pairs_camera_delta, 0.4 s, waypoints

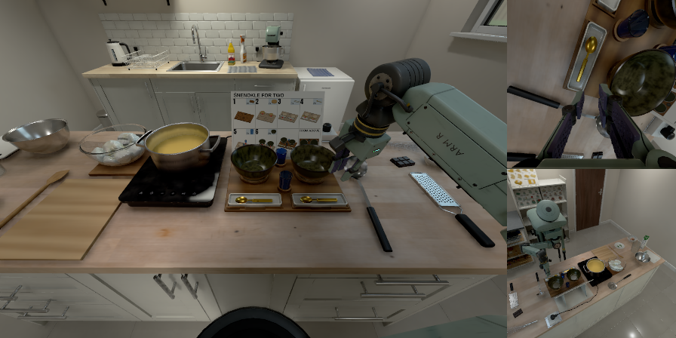R 244 5 509, 0 62 78, -38 -72 58, 24. Base. Head 0 40. Camera 458, 0 -77 -64

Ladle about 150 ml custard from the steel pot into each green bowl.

position x=+40 y=+20 z=-1 rotation rx=-4.6 ry=-18.5 rz=-18.7
